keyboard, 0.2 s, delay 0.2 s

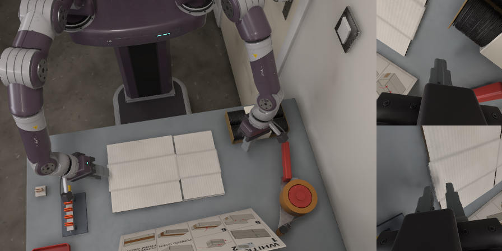R -262 1149 360, 53 84 10, 83 -54 14, 25. L 203 1119 444, -16 94 -29, 82 29 49, 0. Base. Camera 1205, 1 91 42, 100 -1 0

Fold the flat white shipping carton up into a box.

L> a4 f18 s3 i1 e6 l2
